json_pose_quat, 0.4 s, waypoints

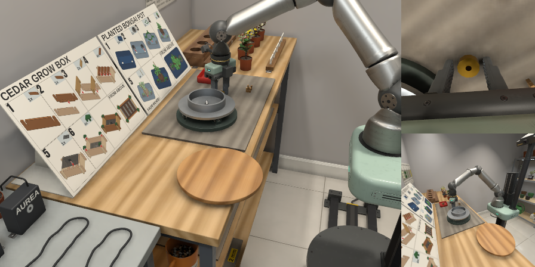R 604 -53 23, 0 0 -100, -48 -88 0, 44. Base. Camera 257 1136 636, 28 -80 -53, -95 -33 -2
{"arm": {"position": [0.604, -0.053, 0.023], "rotation": [0.001, 0.969, -0.246, 0.000], "gripper": 0.044}, "base": [0.000, 0.000, 0.000]}

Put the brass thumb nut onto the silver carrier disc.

{"arm": {"position": [0.604, -0.054, 0.023], "gripper": 0.004}}
